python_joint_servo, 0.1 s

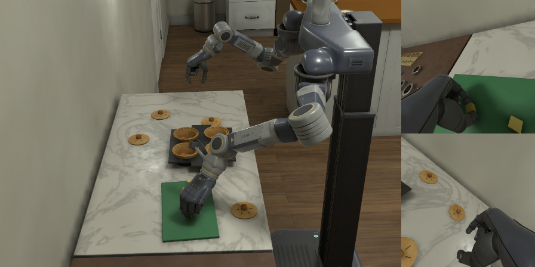R joints 72 58 -63 114 51 -90 21, 463 -314 153, 0 0 -100, 100 0 0, 21, tips 15 21 125, 16 72 125, 6 43 74, -10 40 66, -21 39 60. L joints 74 93 -119 102 43 -52 103, 479 413 27, 10 -10 -99, -69 -72 0, 7, tips 15 -31 124, 16 -62 125, 7 -43 74, -10 -40 66, -21 -39 59. Torso joints 590. Base. Camera 408 1669 1021, 2 -87 -49, -100 -1 -3
right.servo_j([1.265, 1.009, -1.101, 1.994, 0.886, -1.577, 0.370])
right.gripper.move(0.021)
right.move_thumb(0.015, 0.021, 0.125)
right.move_index(0.016, 0.072, 0.125)
right.move_middle(0.006, 0.043, 0.074)
right.move_ring(-0.010, 0.040, 0.066)
right.move_little(-0.021, 0.039, 0.060)
left.servo_j([1.292, 1.628, -2.081, 1.782, 0.743, -0.899, 1.790])
left.gripper.move(0.007)
left.move_thumb(0.015, -0.031, 0.124)
left.move_index(0.016, -0.062, 0.125)
left.move_middle(0.007, -0.043, 0.074)
left.move_ring(-0.010, -0.040, 0.066)
left.move_little(-0.021, -0.039, 0.059)
torso.move(0.590)
base.move(0.000, 0.000, 0.000)

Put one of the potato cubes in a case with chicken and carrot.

right.move_index(0.015, 0.072, 0.125)
right.move_middle(0.006, 0.043, 0.075)
right.move_little(-0.021, 0.040, 0.060)
left.gripper.move(0.000)
left.move_thumb(0.015, -0.038, 0.122)
left.move_index(0.017, -0.052, 0.123)
left.move_middle(0.007, -0.043, 0.072)
left.move_ring(-0.010, -0.041, 0.064)
left.move_little(-0.021, -0.040, 0.057)
